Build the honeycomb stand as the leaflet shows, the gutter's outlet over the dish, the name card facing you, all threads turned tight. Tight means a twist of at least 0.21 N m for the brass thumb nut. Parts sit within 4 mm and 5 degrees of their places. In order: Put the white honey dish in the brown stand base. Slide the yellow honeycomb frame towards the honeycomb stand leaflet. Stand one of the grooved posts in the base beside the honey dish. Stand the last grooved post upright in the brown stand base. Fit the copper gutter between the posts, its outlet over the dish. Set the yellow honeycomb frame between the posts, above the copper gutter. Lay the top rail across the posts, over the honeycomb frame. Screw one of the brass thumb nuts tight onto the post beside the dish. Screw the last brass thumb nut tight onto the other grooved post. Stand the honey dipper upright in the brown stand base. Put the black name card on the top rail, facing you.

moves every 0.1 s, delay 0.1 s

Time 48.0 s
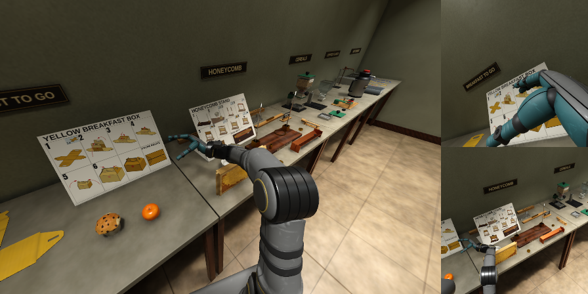C536 R461585365411508456455472585081t513490603i518589604m503590605e529559295 E481535

hold
R500498500
R500495500e500495500
R500489500e500489500
R501482501e500482501
R501476501e500476500
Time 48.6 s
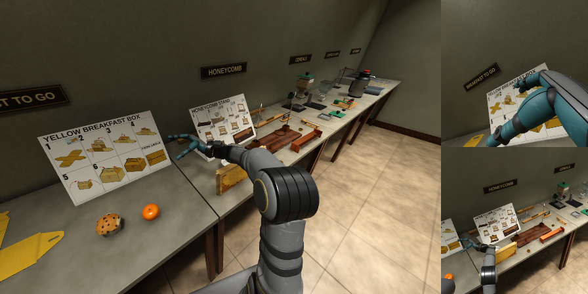C536 R461585365411508456455472585081t513490603i518589604m503590605e529559295 E481535

R501470501e500472499
R500466500e500470498
R500465500e500470498
R500467500e500471499
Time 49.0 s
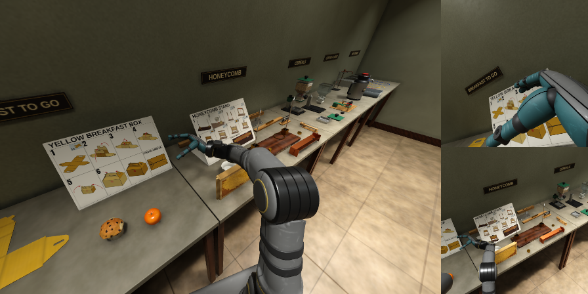C536 R461584365411508456455472585081t513490603i518589604m503590605e529559294 E481535

R501471501e500472500
R501472501e500472500
R501473501e500472501
R500471500e500471500
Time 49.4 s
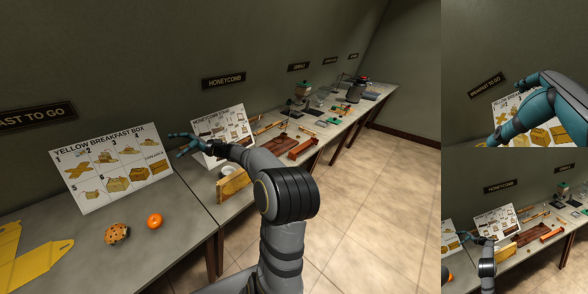C536 R461584365411508456455472585081t513490603i518589604m503590605e529559294 E481535

R500470500e500471500
R500471500e500471500
R500471500e500471500
R500471501e500471500
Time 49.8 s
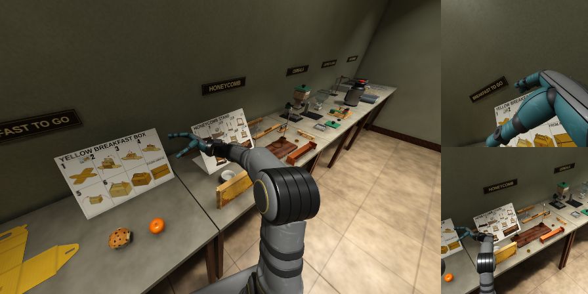C536 R461583365411508456455472585081t513490603i518589604m503590605e529559294 E481535

R500471501e500471500
R501471501e500471500
R501471500e500471500
R501471500e500471500
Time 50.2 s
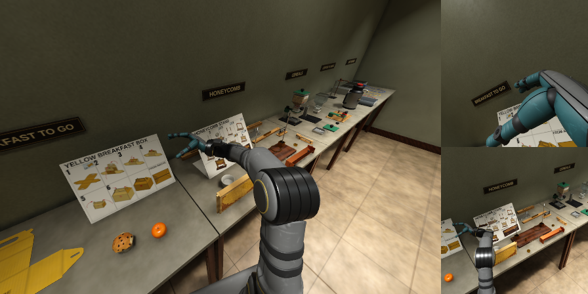C536 R461584365411508456455472585081t513490603i518589604m503590605e529559294 E481535

R500471500e500471500
R500472501e500471500
R500471501e500471500
R501472501e500471501
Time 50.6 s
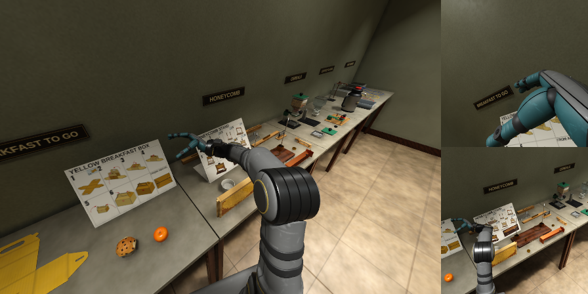C536 R461584365411508456455472585081t513490603i518589604m503590605e529559294 E481535

R501476500e500472502
R501482500e500477502
R500489500e500485502
hold
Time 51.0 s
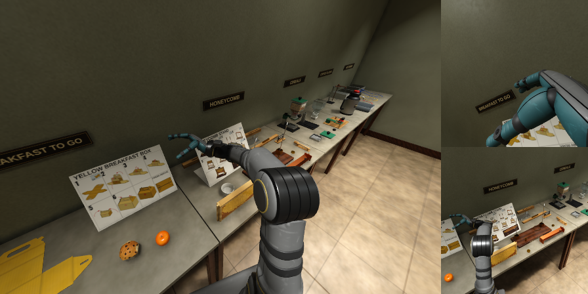C536 R461585365411508456455472585081t513490603i518589604m503590605e529559294 E481535

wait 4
Ri501500500
Rm501500500
Ri502500500m502500500
hold
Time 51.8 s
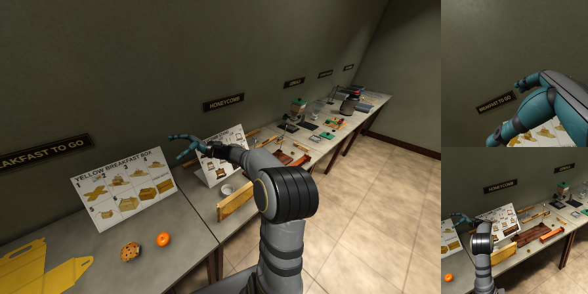C536 R461585365411508456455472585081t513490603i519589604m504590605e529559295 E481535

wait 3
R501501503501501498500
R501504506501502496500
R501508510503504493500
R501512514504506490500
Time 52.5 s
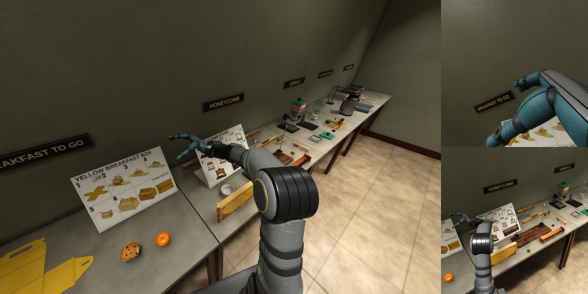C536 R461586366410510457456473585081t513490603i520589604m505590605e529559295 E481535

R501516519506509486500
R501519523507511483500
R501521526508512481500
R501523528509513480500
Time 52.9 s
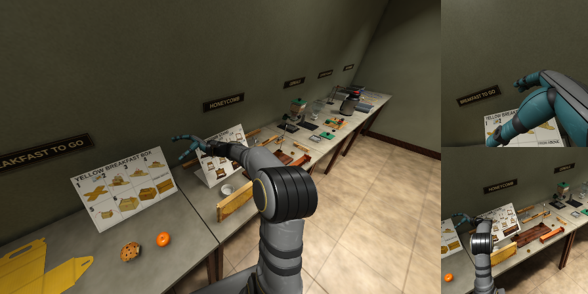C536 R461592372410526466460474588081t513490603i520589604m505590605e529560295 E481535

R501524529509513479500
R501524529509513479500
R500523528509513479500
R500524528509513479500
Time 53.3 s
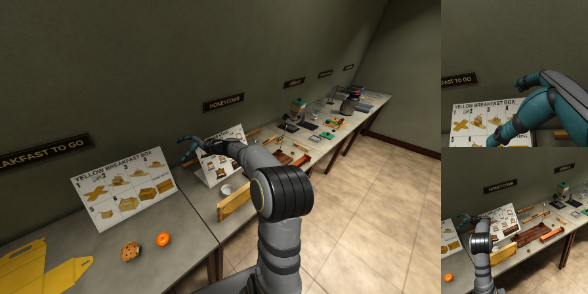C536 R461600381414548482466473590081t513490603i520589604m505590605e528560296 E481535

R499524528509513479500
R500525528509513478500
R500525528509513478500
R499524528509513479500
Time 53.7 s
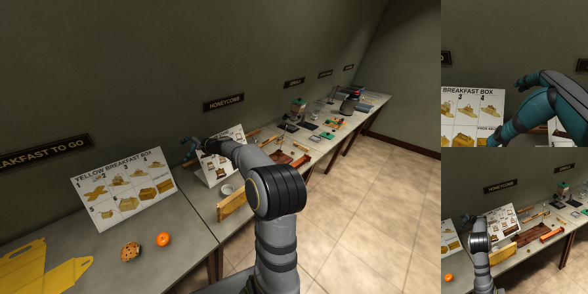C536 R462609391427568499472472592081t513490603i520589604m505590605e526561297 E481535

R499524528509513479500
R498525529509513479500
R499525529509513479500
R499526529509514479500
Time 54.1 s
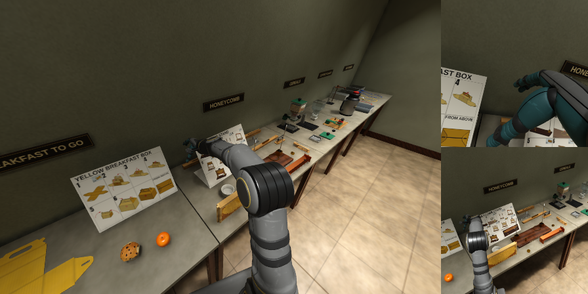C536 R462617400445582514478469593081t513490603i520589604m505590605e522562300 E481535

R499527528509513479500
R500528526508513479500
R505529523507512479500
R511531519504511480500
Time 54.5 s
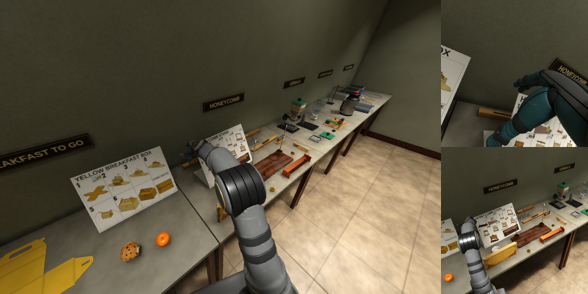C536 R463627409468591528484466593081t513490603i520589604m505590605e512567303 E481535

R521534513501511480500
R530539508497510481500
R539544502493510482500
R545548499490510483500
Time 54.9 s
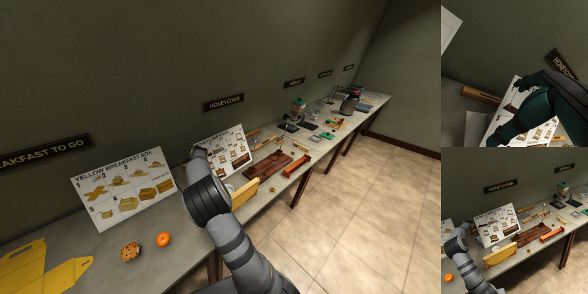C536 R470639413491595530487469594081t513490603i520589604m505590605e495575302 E481535

R549551497489509483500
R550552496488509484500
R551552496488509484500
R551552496488510484500
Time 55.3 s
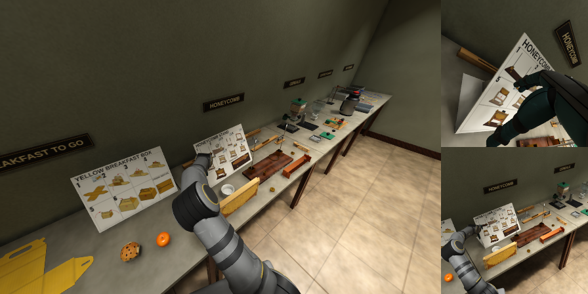C536 R485654412510598519492482598081t513490603i520589604m505590605e488583305 E481535

R549552496489509484500
R545550496489508486500
R538545497491506489500e494536515
R531538498493505491500e496531512
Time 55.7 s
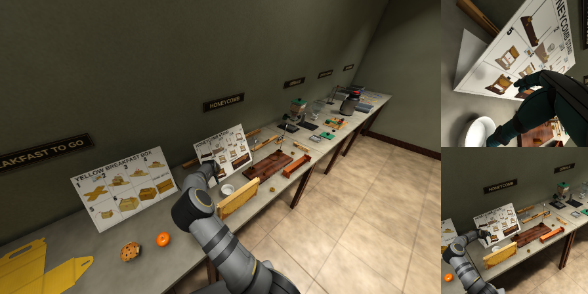C536 R500671410528596505500495600081t513490603i520589604m505590605e485594309 E481535

R521529498e498523509
R514520499498502497500
R508511499
R504505500
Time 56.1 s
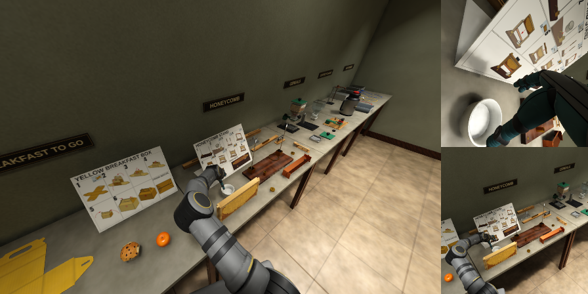C536 R507680410534594499503500600081t513490603i520589604m505590605e484602313 E481535

hold
hold
hold
R502505500
R505512500
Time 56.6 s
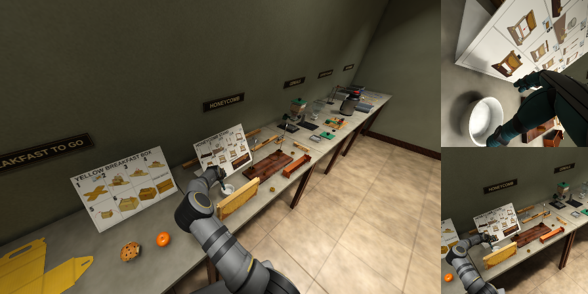C536 R508680410534594499504500600081t513490603i520589604m505590605e484603313 E481535

R509522501500500499500
R512530501
R514533501
R513530500i500499500
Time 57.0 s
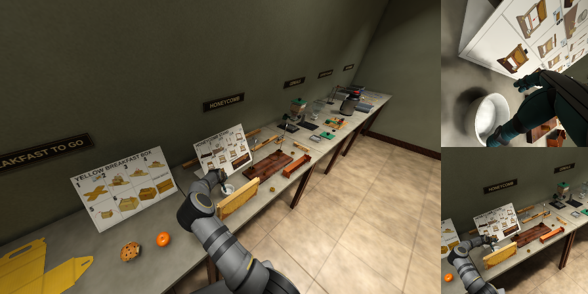C536 R511687410535594499504500600081t513490603i520589604m505590605e485605315 E481535

R510524500t500501500m500499500
R507517500
Rt501503501
R503506501m500499500
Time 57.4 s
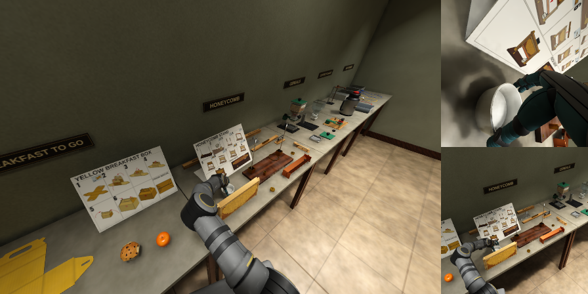C536 R513695410535594499504500600081t512489603i520588604m505589605e486610318 E481535

Rt501502501
Rt501508502i500494501m500497500
Rt500509501i500492501m500495500
Rt500502501i500492501m500495500
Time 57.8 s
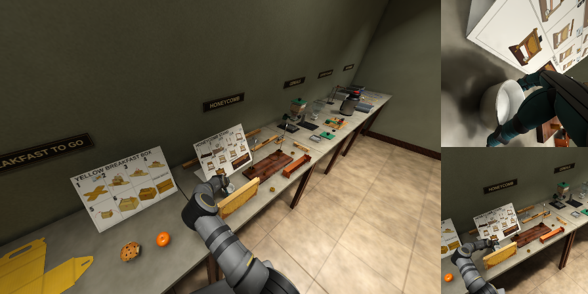C536 R514696410535594499504500600080t513493604i520585605m505587605e487610318 E481535

Ri500499500m500495500
Rm500495500
Rm500495500
Rt500503501i500497501m500499500
Rt500510502i500493501m500497500
Rt500519503i500490501m500493500
Rt501524503i499488501m500490500
hold
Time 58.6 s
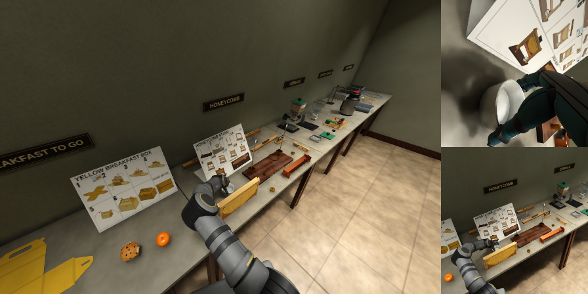C536 R514696410535594499504500600074t512495605i520581605m505581605e487610318 E481535

Rt501521502
Rt501520502
Rm500490500
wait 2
R501496500
R501493500
R501486500
R501479500500499500500
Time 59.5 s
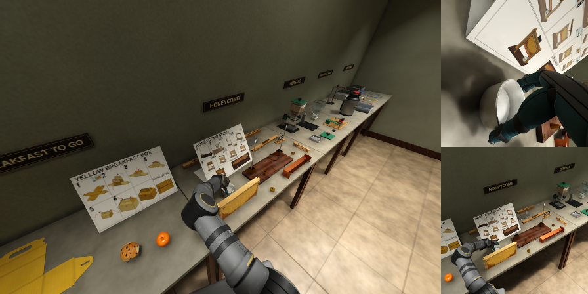C536 R514695410535594499504500600072t512496605i520581605m505581605e487610318 E481535

R503469501500498500500
R507461501500497500500
R513453502500495500500
R517447503500493500500
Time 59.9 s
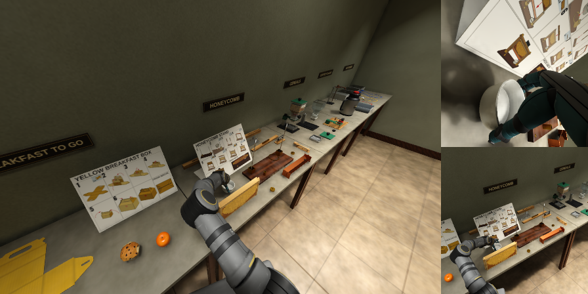C536 R515687410535594500502500600072t512496605i520581605m505581605e488603317 E481535

R522442504500491500500
R526439504499490500500
R530439503499489500500
R532440501500488500500e539456491
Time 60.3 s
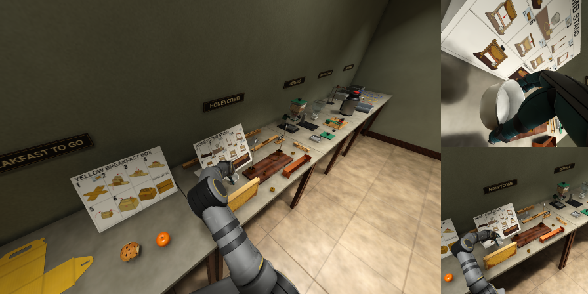C536 R520670411535594503493500600072t512496605i520581605m505581605e495589316 E481535

R536446496500488500500e541459488
R540453491500488500500e543462486
R546463483500489500500e547464483
R550471477500489500500e550467480
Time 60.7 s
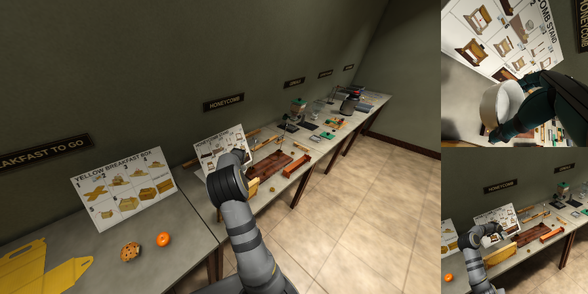C536 R531653411534594507481500598072t512496605i520581605m505581605e508576313 E481535

R554479470500489500500e551470477
R557484466500489500500e550475475
R557488464500489500500e545480474
R556489465500489500500
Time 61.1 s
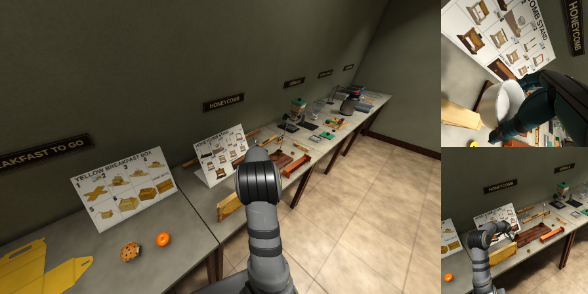C536 R547646402533594511469500595072t512496605i520581605m505581605e524566306 E481535

R550491469500490500500
R543492473500492500500
R532494480500494500500
R523496485500496500500
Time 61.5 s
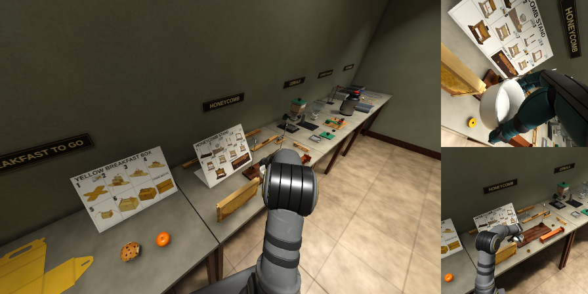C536 R563642392531594514459500591072t512496605i520581605m505581605e534562299 E481535

R513497492
R507499496
hold
hold
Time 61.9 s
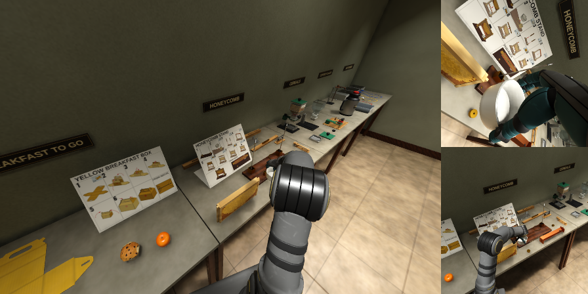C536 R569641389531594516456499590072t512496605i520581605m505581605e537561297 E481535

hold
E502501
E518509
E544522
E567534
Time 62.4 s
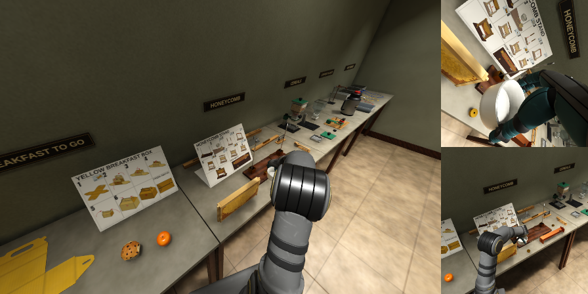C537 R572641387531594515457500590072t512496605i520581605m505581605e538561297 E482536

E573537
E555528
hold
hold
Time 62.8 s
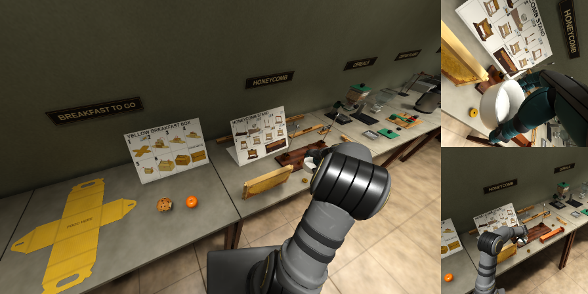C544 R611638364534594506483500598072t512496605i520581605m505581605e555558285 E497544

hold
Rt500518502i499488502
hold
hold
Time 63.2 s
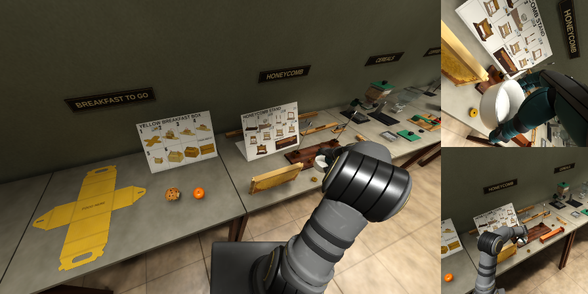C546 R617638359534594505487500599072t512496605i520581605m505581605e557557283 E500545

hold
B501496502
B502489505
B504479510
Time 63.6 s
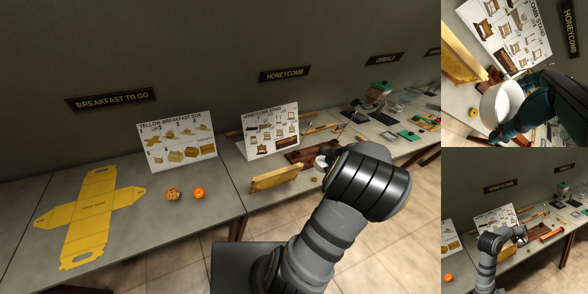C546 R617638359534594505487500599073t512495605i520581605m505580606e558557283 E500545

B506469515
R502500501 B507460519
B509452522
B511446526
